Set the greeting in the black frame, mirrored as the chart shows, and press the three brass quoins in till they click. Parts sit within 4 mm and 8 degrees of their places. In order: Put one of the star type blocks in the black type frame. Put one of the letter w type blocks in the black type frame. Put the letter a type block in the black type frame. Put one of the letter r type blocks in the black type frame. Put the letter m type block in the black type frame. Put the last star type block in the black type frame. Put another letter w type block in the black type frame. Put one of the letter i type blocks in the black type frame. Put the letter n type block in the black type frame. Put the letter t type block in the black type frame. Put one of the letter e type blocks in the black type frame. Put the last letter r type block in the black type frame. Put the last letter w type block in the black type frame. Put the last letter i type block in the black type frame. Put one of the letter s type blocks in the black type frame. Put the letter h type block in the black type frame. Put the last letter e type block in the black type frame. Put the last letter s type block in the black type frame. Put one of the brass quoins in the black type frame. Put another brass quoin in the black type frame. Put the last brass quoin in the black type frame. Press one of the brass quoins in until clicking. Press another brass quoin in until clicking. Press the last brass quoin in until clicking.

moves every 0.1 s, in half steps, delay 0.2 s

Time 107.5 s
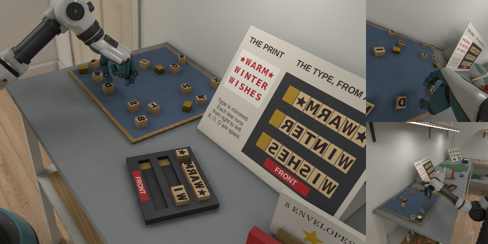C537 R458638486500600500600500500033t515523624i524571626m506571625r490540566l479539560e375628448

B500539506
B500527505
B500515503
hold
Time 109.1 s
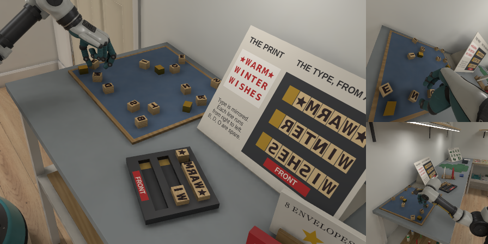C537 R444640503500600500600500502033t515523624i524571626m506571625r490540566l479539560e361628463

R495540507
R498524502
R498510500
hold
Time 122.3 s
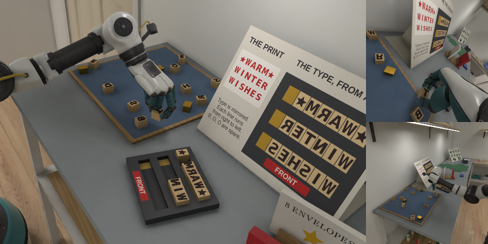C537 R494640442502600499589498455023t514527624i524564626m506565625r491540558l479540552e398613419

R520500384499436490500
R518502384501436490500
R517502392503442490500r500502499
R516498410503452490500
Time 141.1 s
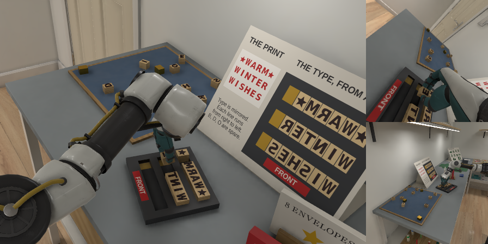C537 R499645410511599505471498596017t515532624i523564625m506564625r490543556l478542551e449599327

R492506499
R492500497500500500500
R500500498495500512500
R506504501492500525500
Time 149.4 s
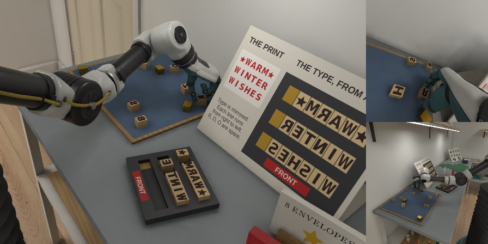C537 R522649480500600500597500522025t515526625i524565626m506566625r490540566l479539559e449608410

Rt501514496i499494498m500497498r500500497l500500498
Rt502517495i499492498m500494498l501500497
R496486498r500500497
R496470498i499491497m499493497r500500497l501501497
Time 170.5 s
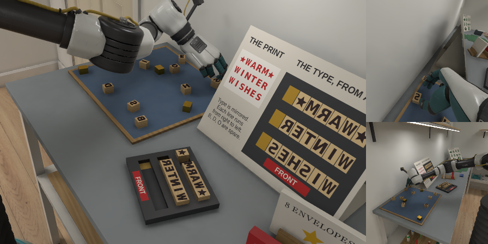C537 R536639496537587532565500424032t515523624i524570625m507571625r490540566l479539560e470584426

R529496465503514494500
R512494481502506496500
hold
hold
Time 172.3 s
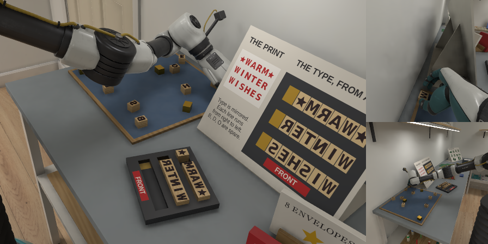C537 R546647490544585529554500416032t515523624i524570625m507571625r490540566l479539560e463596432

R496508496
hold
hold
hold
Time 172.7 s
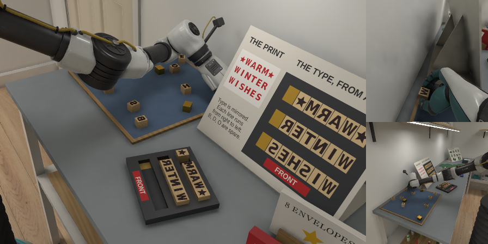C537 R546650490544585529554500416032t515523624i524570625m507571625r490540566l479539560e461599433

Rt500504500i499496500m500495500
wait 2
Rt500503500i500496500m500495500
Rm500495500
Rt499503500i500496500m500495500
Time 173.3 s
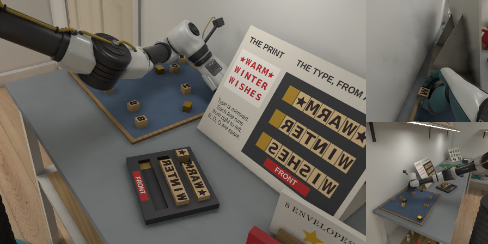C537 R546650490544585529554500416024t516527624i523567625m507566625r490540566l479539560e461599433

Rt499503500i500496500m500498500
Rt499498500i500496500m500501500
Rt499500500i500501500m500499500
Rt501506499i500499500m499496499r500500499l500500499
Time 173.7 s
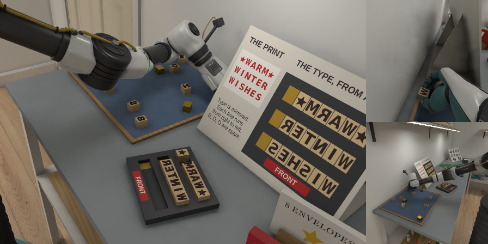C537 R546650490544585529554500416019t515528624i524563625m507562626r490540566l479539560e461599433

Rt502513497i499497499m499494498r500500497l500500497
Rt501515496i499494498m499492497
R496488498r500500497
R496472498i499493498m500491497r500500497l501501498
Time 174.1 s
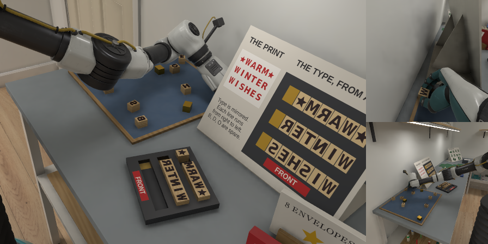C537 R546650490544585529554500416018t516529624i523563625m506562626r490540564l479539558e461599433

R496458498m500492497l501501498
R494452499r500500497l501501498
R484458505500496500500t500514496r500500497l500500498
R469468515500490500500
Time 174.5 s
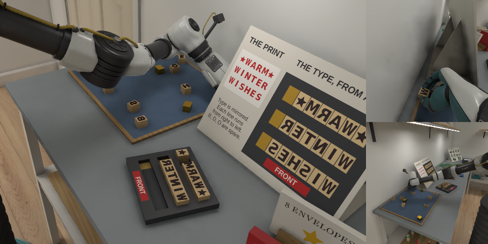C537 R546645490544585529554500416017t515529624i523562625m506561626r490540561l479540555e465594430

R446482527500484500500r500501497l500500498
R427490539500480500500
R416494546500478500500
R412496550500476500500r499501499l500501499
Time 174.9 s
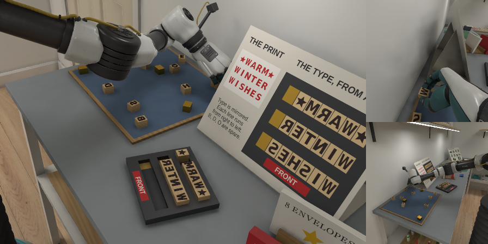C537 R538640495542585532561500421017t515529624i523562625m506561626r490541558l479540553e469588426

R412498550500476502500
R412498552500476502500
R424498545500478500500r500501499l500501499
R446502531500484500500
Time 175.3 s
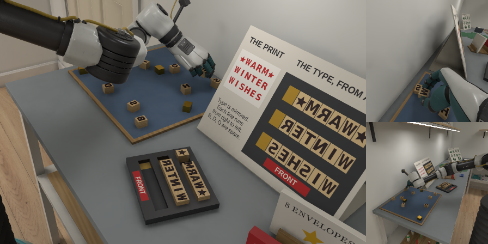C537 R520640506536585539573500432017t515529624i523562625m506561626r490542557l478541552e466594426

R467510517500490500500
R485518507
R494524501
R498522498
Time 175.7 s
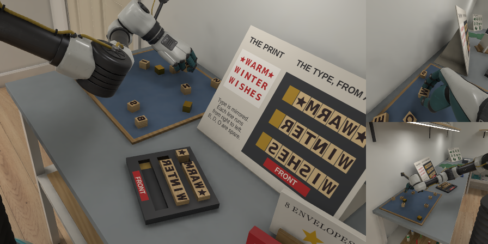C537 R510642512531585542580500440017t515529624i523562625m506561626r490542556l478542551e461602427

R498516498
R498508498
R498502498
hold
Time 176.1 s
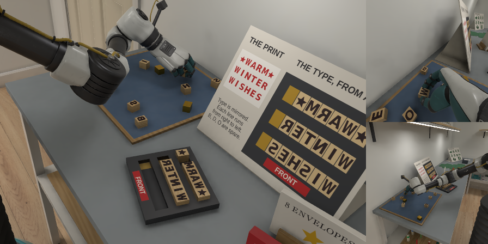C537 R510647512531585542580500440017t515529624i523562625m506561626r490542556l478542551e458605427

Rt499513496r500501500
hold
hold
hold
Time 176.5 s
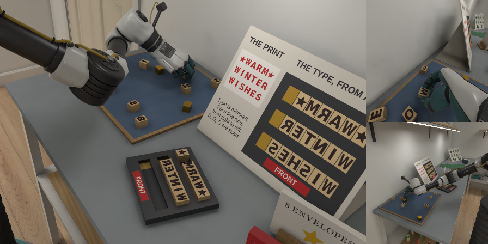C537 R510647512531585542580500440017t514529624i523561625m506561626r490543556l478542551e458606427

R500496498
R502496500
hold
hold
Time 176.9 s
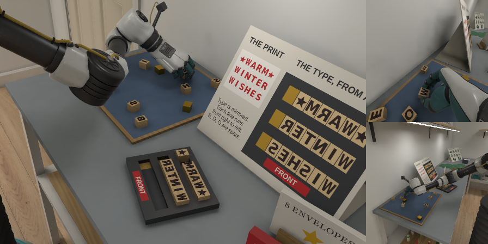C537 R510647512531585542580500440017t514529624i523561625m506561626r490543556l478542551e458605427

hold
R498506500
R496512500500502500500
R496512500
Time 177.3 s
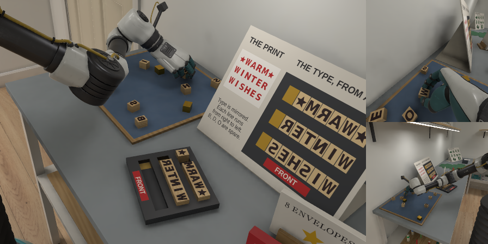C537 R510648512532585542580500440017t514529624i523561625m506561626r490543556l478542551e458606428

R498504500
R498502498
hold
hold
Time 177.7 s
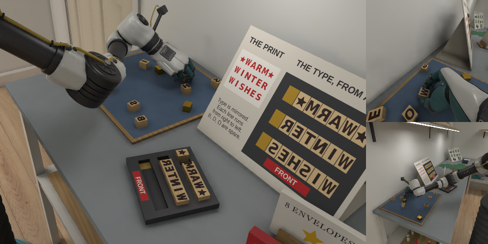C537 R510650512532585542579500439017t514529624i523561625m506561626r490543556l478542551e456608429

hold
Rt501510498i500496499m500494498
Rt500504499i500499499m500498499
Rt500499500i500501500m500501500
Rt500497500i500503500m500503500
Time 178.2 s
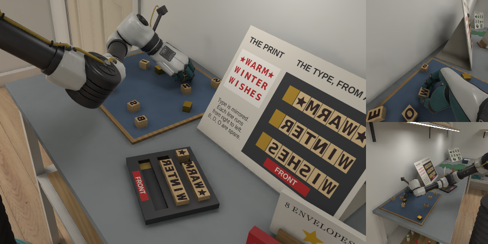C537 R510650512532585542579500439017t514529624i523561625m507561626r490543556l478542551e456608429

Rt500495500i500505500m500505500
Rt500495500i500507500m500508499r500498503l501498502
Rt501498500i500505500m500506499r500497504l500499503
Rm500503500r500498506l501498506
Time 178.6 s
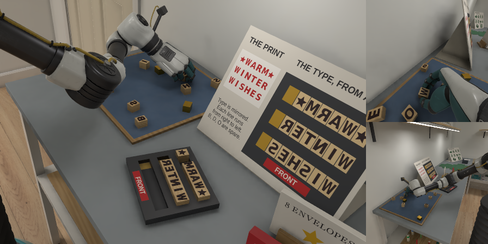C537 R510650512532585542579500439027t514524624i523566625m507567626r490543557l478542551e456608429

Rl500499503
R498496502495498507500
R500494504485498511500r500500502l500500502
R503492506477498516500r500500502
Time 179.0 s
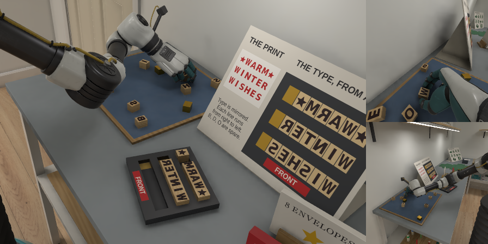C537 R510650512530586541580501440031t515524624i523569625m507570625r490540562l478540556e456608429

R502492504472500521500r500500502
R502490504470500523500r500500502l500500502
R502490504470500523500r500500502
R502492504470500521500
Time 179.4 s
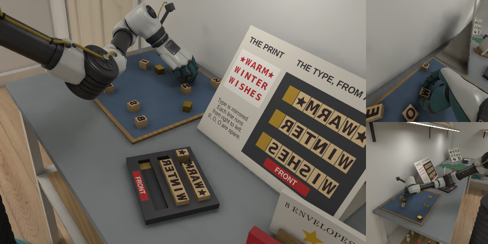C537 R510650513517596524580501440031t515524624i523569625m507570625r490540565l478540558e452608440

R500492504472500521500l501499501
R500494502477500516500
R498494500485500509500
R498494498490500505500
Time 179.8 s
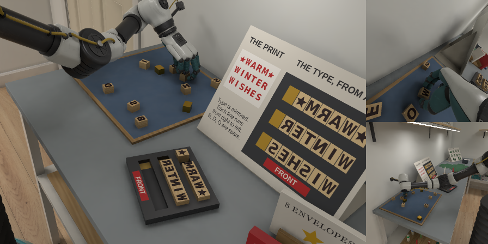C537 R511649514502600505580501440031t515524624i523569625m507570625r490540566l479539560e445604457

R498496496496500502500
hold
hold
hold
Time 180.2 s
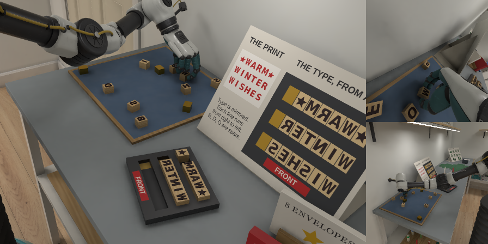C537 R510649514499600500580501440031t515524624i523569625m507570625r490540566l479539560e444602461

hold
hold
R498494496
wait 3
R498494496500498500500
R497492494
R497492494500498500500
hold
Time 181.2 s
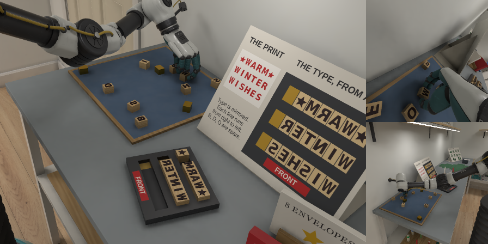C537 R510649513500600500580500441031t515524624i523569625m507570625r490540566l479539560e444602460

hold
Rt500504500i500496500m500495500
hold
Rt500504500m500494500
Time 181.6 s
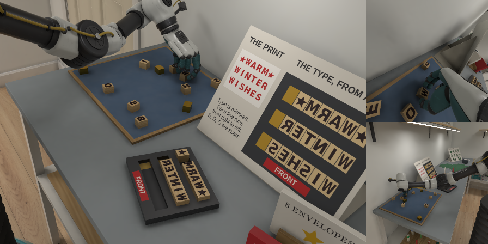C537 R510649513500600500581500441029t515525624i523568625m507569626r490540566l479539560e444602460

Rt500504500i500496500m500494500
Rt500504500i500496500m500494500
Rt500501500i500496500m500499499
R498496498i500501500m500498499
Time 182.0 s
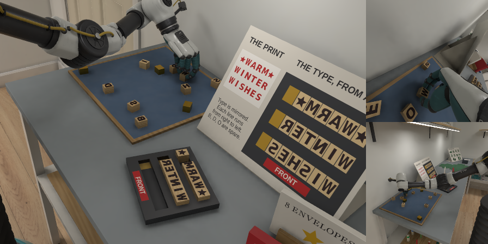C537 R510649513500600500581500441019t515528624i524563625m507562626r490540566l479539560e444602460

Rt501507498i500499499m499496498r500500499l500500499
Rt501512497i499496499m499493498r500500497l500500497
Rt501515496i499494498m499492497l501500497
R498492496i499494498r500500497
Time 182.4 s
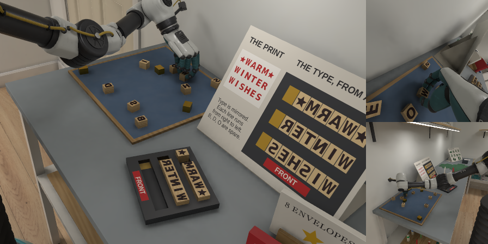C537 R510649513500600500581500441018t515529624i524563625m506561625r490540565l479539559e444602460

R498478496i499494498r500500497l501501497
R498462496
R493452495500498498500r500500497
R489454493500494498500r500500497l500500498
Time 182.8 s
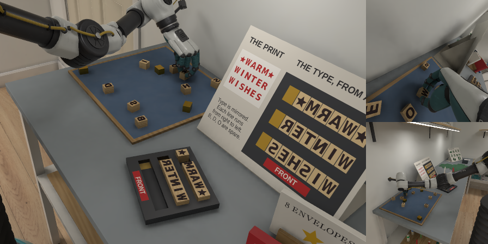C537 R510645513500600500581500441017t515530624i523562625m506561625r490540561l479540555e445602459

R479464486500484500500
R466474481500474500500r500501497l500500498
R454486474500464500500
R445492471500460500500
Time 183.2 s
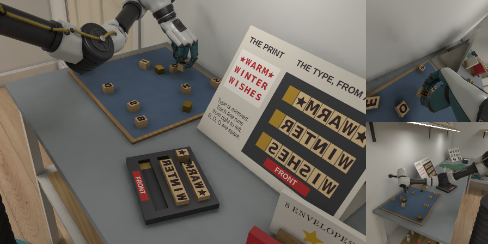C537 R507638511501600500587499450017t515530624i523562625m506561625r490540558l479540553e451603450

R445496473498462502500t500514496r499501499l500501499
R456496480498470502500
R473498488500482502500
R488498495500492502500r500501499l500501499
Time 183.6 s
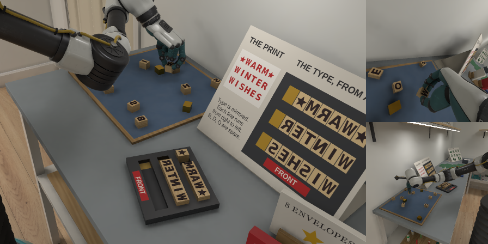C537 R497638506501600500597499474017t515530624i523562625m506561625r490542557l479541552e462598432

hold
hold
hold
hold
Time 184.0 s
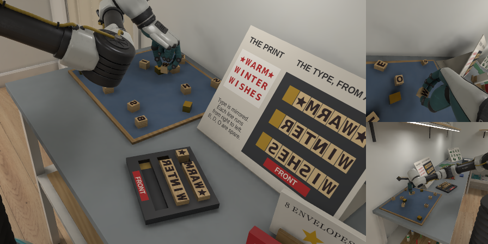C537 R495638506500600500597500477017t515530624i523562625m506561625r490542556l478542551e464595430

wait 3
B500500499
B501502494
B503505486
B506508476
B509512466
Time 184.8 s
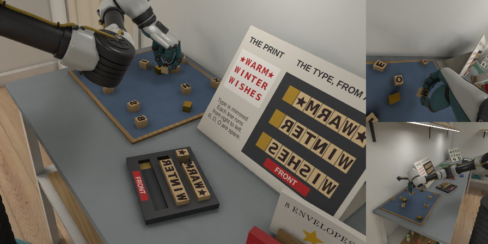C537 R496638504500600500597500476017t515530624i523562625m506561625r490542556l478542551e464595428

B511515457
R498496500 B513518449
B514520441
B516521435
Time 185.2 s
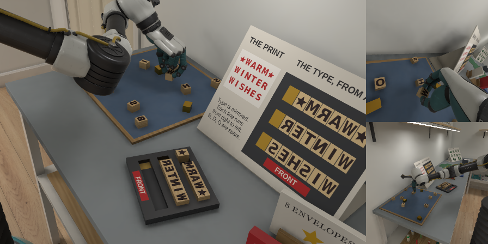C537 R500638491500600500594500466017t515530624i523562625m506561625r490542556l478542551e460595417

B518523429
B520525424
B520526421
B521527419
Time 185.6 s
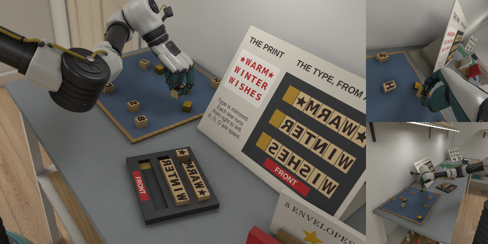C537 R505638465500600500585500448017t515530624i523562625m506561625r490542556l478542551e450595400

B521527419
B521527418
B520526421
B520525424
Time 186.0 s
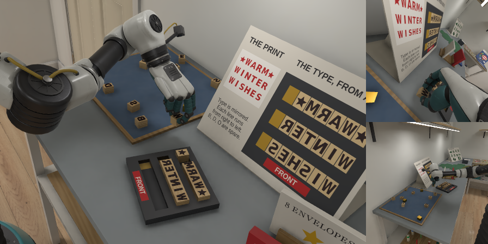C537 R504638433500600500570500429017t515530624i523562625m506561625r490542556l478542551e435595384

B519524427
B517522433
B515521438
Rt499514496r500501500 B513518445
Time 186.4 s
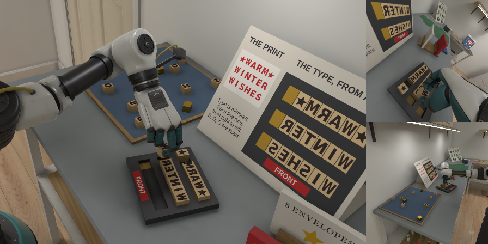C537 R496638405500600500552500415017t515530624i523562625m506561625r490542556l478542551e418595372

B511515454
B509513463
B507510471
B505507480
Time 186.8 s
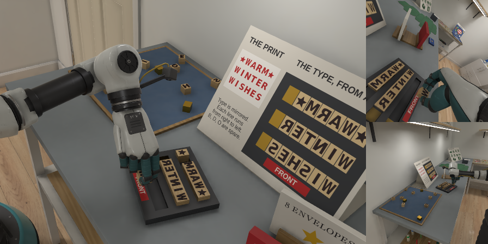C537 R486638386500600500538500408017t514530624i523562625m506561625r490543556l478542551e406595367

B502503491
hold
hold
R520502498502502496500
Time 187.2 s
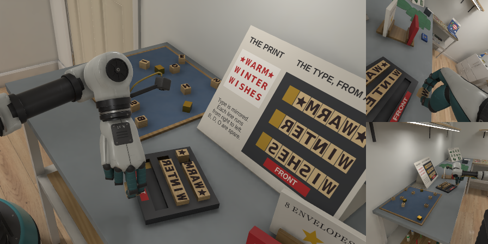C537 R483638381500600500534500406017t514530624i523562625m506561625r490543556l478542551e402595366

R542508500503504492500
R553514503505504486500
R551514504504504482500
R534508499505502484500
